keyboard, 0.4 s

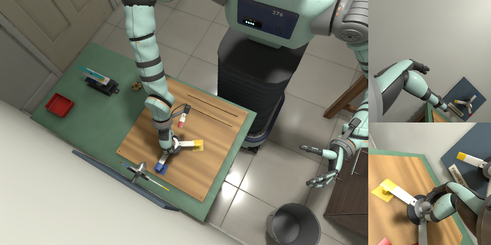R -140 816 250, 3 99 13, -13 13 -98, 20, tips 9 19 105, 20 51 103, 5 52 103. L 261 689 140, -99 -12 1, -1 12 99, 81, tips 13 10 103, 18 -89 104, 3 -89 105. Base. Camera 867, -11 92 37, 99 11 0

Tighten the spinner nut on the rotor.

R> i3 e17 x15
